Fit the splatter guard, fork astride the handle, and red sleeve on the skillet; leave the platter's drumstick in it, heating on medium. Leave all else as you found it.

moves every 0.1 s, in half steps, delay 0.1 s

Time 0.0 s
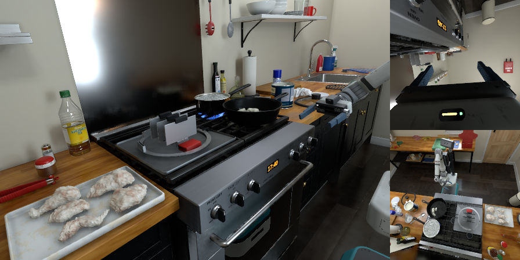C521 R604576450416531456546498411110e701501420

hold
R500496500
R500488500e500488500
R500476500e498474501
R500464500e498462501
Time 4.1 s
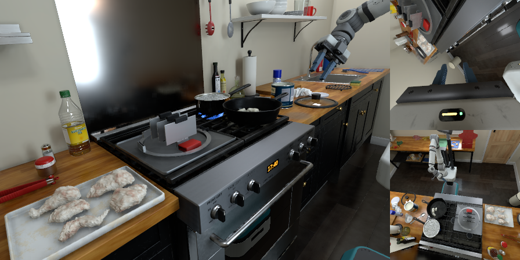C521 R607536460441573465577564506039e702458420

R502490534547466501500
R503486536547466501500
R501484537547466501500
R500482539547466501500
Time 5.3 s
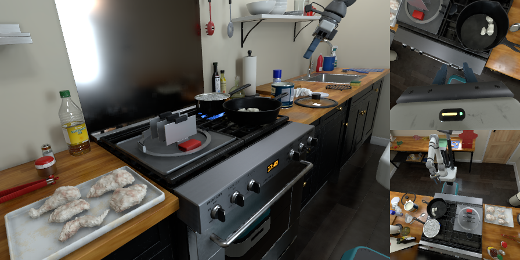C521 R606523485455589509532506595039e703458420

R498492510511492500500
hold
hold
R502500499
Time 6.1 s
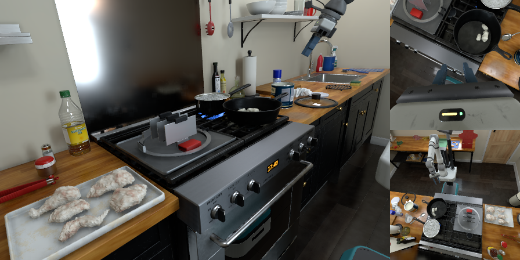C521 R606521488454588513527500596039e703458421

B536500500
B543500500
B546500500
B546500500
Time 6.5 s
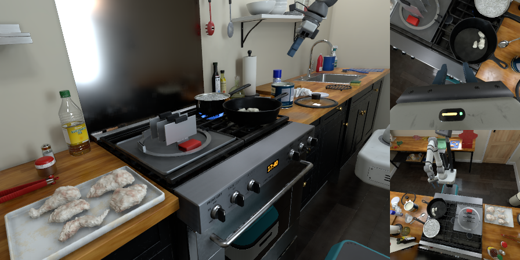C521 R594521500454588513527500596039e693458431

B543500500
B537500500
B528500501
B516500501
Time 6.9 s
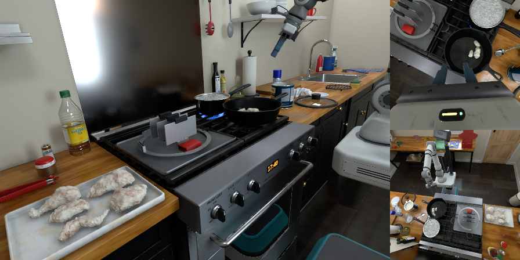C521 R582522512455588513527500596039e680458444

hold
hold
hold
hold
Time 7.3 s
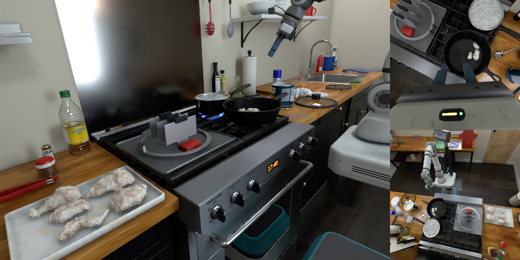C521 R580521514454588513527500596039e677458447

hold
hold
hold
hold
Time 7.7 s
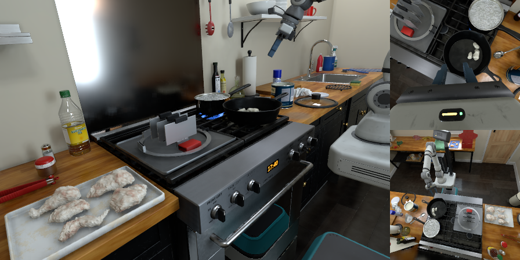C521 R580522514454588513527500596039e677458447

R486508498 B500500500
R467518495501498502500
R438532495500494504500
R415544492501492506500
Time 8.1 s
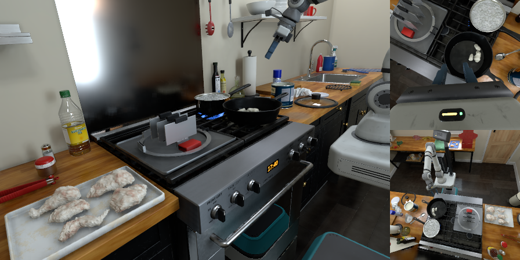C521 R575524513454588513526500597039e676457449

R401552490501492508500
R394556489501492508500
R392556489501492508500
R389558488501492508500
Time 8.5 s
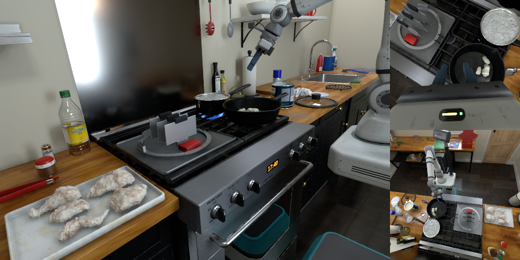C521 R557534511449586511521500598039e663457458

R389558488501492508500
R391558488500492509500
R391556488500492509500
R392556489501492508500
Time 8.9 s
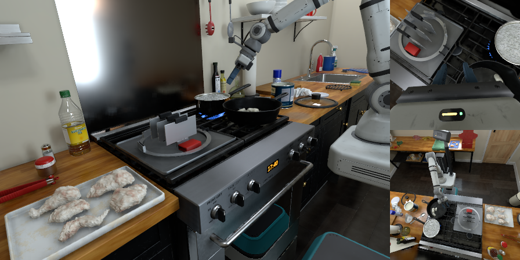C521 R531548508444582508515501599039e643461467

R391556488502492510500
R391556488502492510500
R392556489501492508500
R392558489501492508500
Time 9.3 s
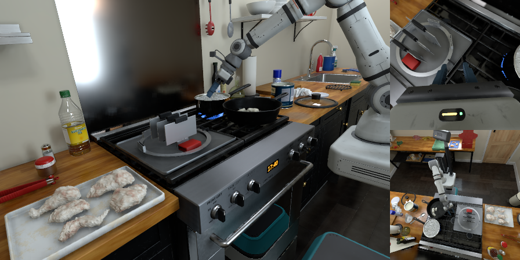C521 R508560506439579505509500600039e623469473

R398558489500492509500
R408560491501494506500
R426558496501496506500
R442556498
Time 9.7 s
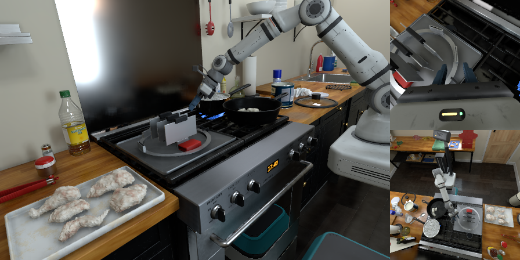C521 R488573504436577503504500600039e605482476

R462542499
R478528501
R492512501
R498504501
